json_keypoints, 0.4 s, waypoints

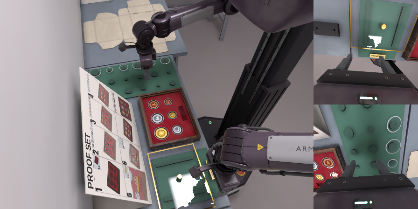R 346 -228 70, 0 0 -100, -22 -98 0, 62. L 314 308 99, 0 -1 -100, -15 -99 1, 81. Base. Camera 562 462 822, -21 -55 -81, -93 37 -1
{"right": {"points": [346.7, -228.4, 189.8, 355.4, -187.8, 69.9, 337.3, -267.9, 69.6]}, "left": {"points": [313.7, 308.5, 218.7, 306.3, 257.9, 99.0, 321.3, 357.8, 98.5]}, "base": [0.0, 0.0, 0.000]}

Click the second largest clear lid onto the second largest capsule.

{"right": {"points": [353.2, -322.6, 183.4, 360.3, -281.8, 63.5, 346.2, -362.7, 63.3]}, "left": {"points": [313.5, 308.5, 218.8, 306.2, 258.0, 99.0, 321.2, 357.9, 98.5]}, "base": [0.0, 0.1, 0.000]}
